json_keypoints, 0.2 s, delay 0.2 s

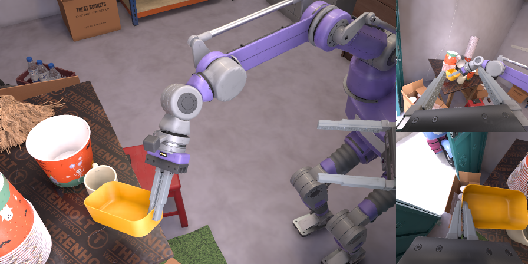R 749 38 168, 50 47 -73, 54 -83 -16, 2. L 487 183 380, 81 -58 -7, -52 -77 38, 80. Camera 849 449 851, -30 -61 -73, -89 45 -1
{"right": {"points": [688.1, -18.0, 254.8, 742.5, 47.5, 169.5, 754.5, 29.1, 165.9]}, "left": {"points": [389.7, 253.3, 388.4, 461.0, 145.1, 399.1, 512.8, 221.7, 361.0]}}

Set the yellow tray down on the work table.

{"right": {"points": [688.4, 5.2, 196.9, 734.4, 52.9, 96.4, 747.5, 37.8, 97.2]}}
